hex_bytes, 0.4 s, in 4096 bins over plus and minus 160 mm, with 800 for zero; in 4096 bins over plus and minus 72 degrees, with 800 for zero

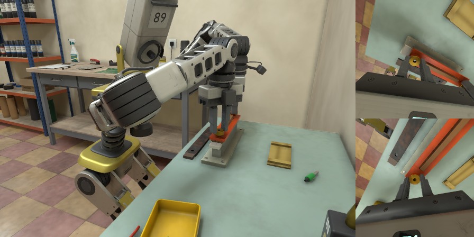R 112 249 613, 0 100 0, 90 0 44, 27. L 192 249 786, 0 100 0, -14 0 -99, 27. Base. Camera 1197, 0 34 94, 100 1 0

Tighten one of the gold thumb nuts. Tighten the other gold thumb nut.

8008008008017FF9C6FFE8008008007FD7FEA8DFFD800800800
